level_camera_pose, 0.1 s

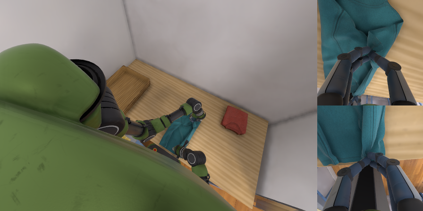R 139 850 49, 1 100 0, 84 0 -54, 0, tips 0 -8 145, 12 3 147, -12 5 147. L 287 832 290, 0 100 0, 93 0 -37, 0, tips 0 5 146, 12 -8 147, -12 -7 147. Base. Camera 892, 0 89 45, 100 0 0
R535713262501600500584500446000t500500500i500500500m500500500 L572708323500600500593500463000t500500500i500500500m500500500 B500500500

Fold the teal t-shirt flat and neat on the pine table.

R532714264501600501584500446000t500524487i500481490m500482491 L567710326499600501597501474000t500476485i500519491m500518491
